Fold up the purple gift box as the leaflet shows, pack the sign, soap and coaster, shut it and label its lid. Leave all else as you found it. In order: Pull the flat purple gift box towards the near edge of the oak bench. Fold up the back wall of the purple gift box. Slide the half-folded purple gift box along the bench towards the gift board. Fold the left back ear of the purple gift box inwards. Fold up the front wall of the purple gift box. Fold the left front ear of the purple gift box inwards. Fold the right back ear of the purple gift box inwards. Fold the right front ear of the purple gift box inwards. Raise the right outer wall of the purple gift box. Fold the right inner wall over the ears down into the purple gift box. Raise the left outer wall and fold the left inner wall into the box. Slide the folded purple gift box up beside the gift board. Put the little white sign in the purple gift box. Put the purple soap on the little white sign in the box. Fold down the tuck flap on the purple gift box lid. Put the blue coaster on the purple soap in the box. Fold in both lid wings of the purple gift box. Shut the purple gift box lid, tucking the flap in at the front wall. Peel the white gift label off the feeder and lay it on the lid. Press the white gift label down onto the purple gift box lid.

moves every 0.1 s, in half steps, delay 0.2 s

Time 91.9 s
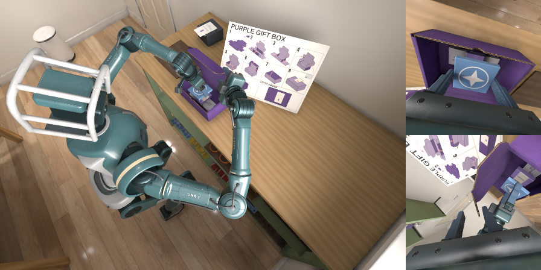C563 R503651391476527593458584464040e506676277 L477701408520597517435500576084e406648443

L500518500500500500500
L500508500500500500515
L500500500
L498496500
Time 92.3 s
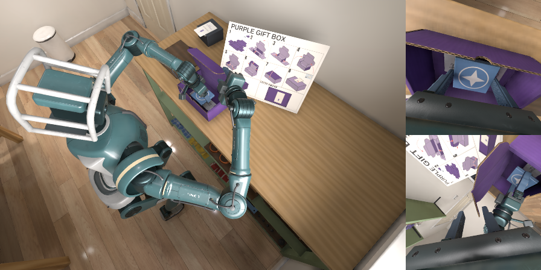C563 R503651391476527593458584465040e506676277 L478706408520596517435500576084e406651444

hold
L500498500
L500498500
hold
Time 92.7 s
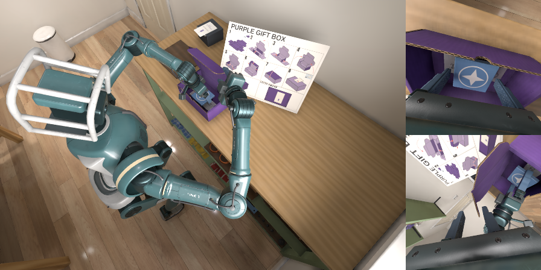C563 R503651391476527593458584465040e506676277 L478706408520596517435500576099e406651444

hold
hold
R505500497503490487500 L497462503
R511502493506480474500 L489428507e485460497
R512506491507476470500 L469420524
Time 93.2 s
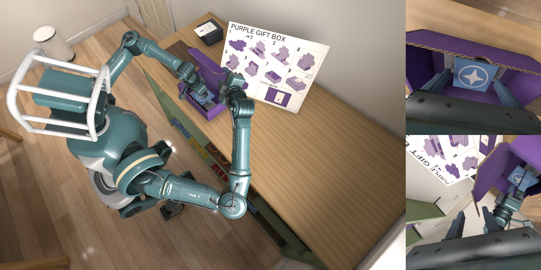C563 R504651390474527593462585464040e506676277 L477703409520596517435500576099e406649444

R512506491507476470500 L447440544
R510504491507476470500 L433464563
R512504491507476470500 L429486573
R512504491507476470500 L426496579
